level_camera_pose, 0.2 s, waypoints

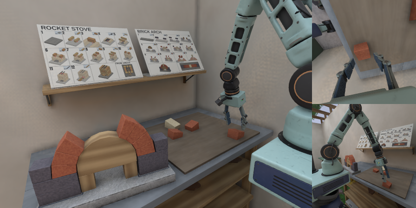R 398 352 796, 25 95 18, -57 0 82, 71. Base. Camera 1222, -1 27 96, 100 5 0
R599588449525595518443500582071 B500500500

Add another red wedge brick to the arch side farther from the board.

R600592449
